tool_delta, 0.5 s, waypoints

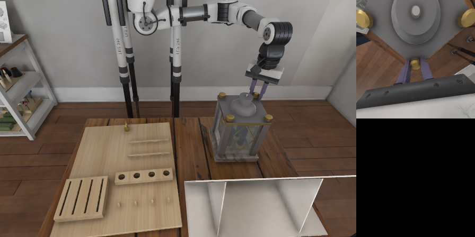R 308 422 614, 0 100 0, -86 0 50, 25. Base. Camera 646, 2 67 74, 100 -3 0

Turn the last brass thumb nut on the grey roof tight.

R501501500500501640475 B500500500
